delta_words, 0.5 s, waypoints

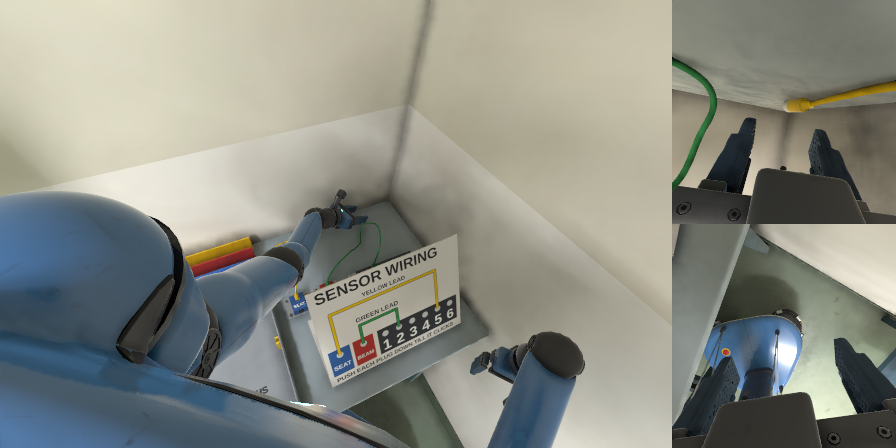R 384 743 130, 0 100 0, 88 0 -48, 94. L 87 796 699, 70 49 53, -61 0 80, 54. Base. Head 29 51. Camera 839, 0 77 63, 100 0 0

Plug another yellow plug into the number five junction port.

R right 0 L right 2 down 15 away 2 tipnear 5 ccw 3 tipleft 6 close 3 B500500500
